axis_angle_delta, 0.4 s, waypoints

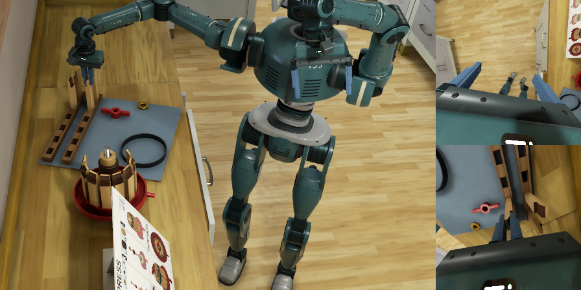R 203 -698 1080, 0 0 -100, 20 -98 0, 9. L 459 126 1473, 18 30 -94, 20 -94 -26, 110. Base. Camera 1561 210 2239, -71 -22 -67, -35 93 7

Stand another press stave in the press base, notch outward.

right position: 2.7 1.5 4.8; rotation: -0.01 -0.06 -1.00 1.7; gripper: 0.0
left position: 0.0 0.0 0.0
base: 0.0 0.0 0.0
